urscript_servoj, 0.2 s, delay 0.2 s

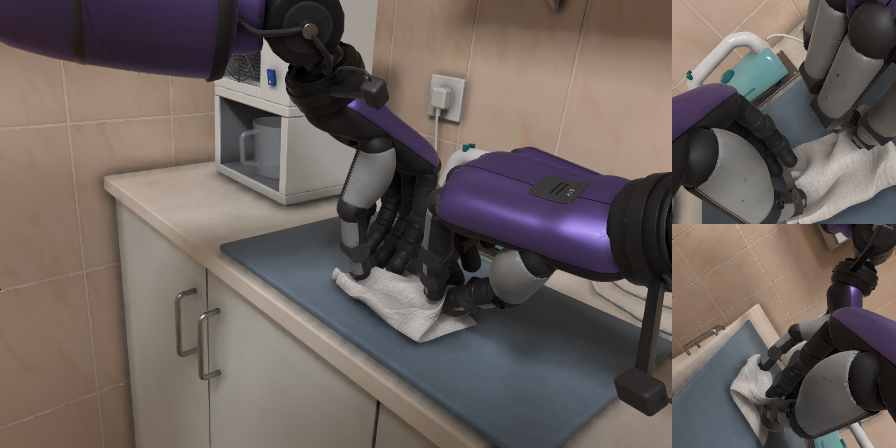R joints -30 119 13 126 133 17 -57, 755 -362 908, 58 13 -80, 48 75 47, 0, tips 26 69 218, 37 92 221, 7 88 220, -22 88 213, -48 92 191. L joints 102 -9 -95 56 -98 56 -157, 860 -279 885, -1 5 -100, -70 72 4, 34, tips 26 -52 217, 37 -112 219, 7 -112 219, -22 -112 213, -48 -116 191. Torso joints 337. Camera 169 -256 1204, 93 5 -37, 8 -99 7
servoj([-0.5222, 2.0780, 0.2333, 2.2033, 2.3299, 0.2998, -1.0032]) # right
rq_move(255) # right
set_thumb([0.026, 0.069, 0.218]) # right
set_index([0.037, 0.092, 0.221]) # right
set_middle([0.007, 0.088, 0.220]) # right
set_ring([-0.022, 0.088, 0.213]) # right
set_little([-0.048, 0.092, 0.191]) # right
servoj([1.7733, -0.1650, -1.6586, 0.9761, -1.7028, 0.9715, -2.7322]) # left
rq_move(204) # left
set_thumb([0.026, -0.052, 0.217]) # left
set_index([0.037, -0.112, 0.219]) # left
set_middle([0.007, -0.112, 0.219]) # left
set_ring([-0.022, -0.112, 0.213]) # left
set_little([-0.048, -0.116, 0.191]) # left
set_torso([0.337])

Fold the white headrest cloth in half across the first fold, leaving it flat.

set_thumb([0.029, 0.096, 0.208]) # right
set_index([0.035, 0.073, 0.214]) # right
set_middle([0.008, 0.080, 0.216]) # right
set_little([-0.048, 0.093, 0.191]) # right
servoj([1.7723, -0.1659, -1.6589, 0.9744, -1.7033, 0.9706, -2.7330]) # left
set_thumb([0.026, -0.052, 0.218]) # left
set_ring([-0.022, -0.113, 0.213]) # left
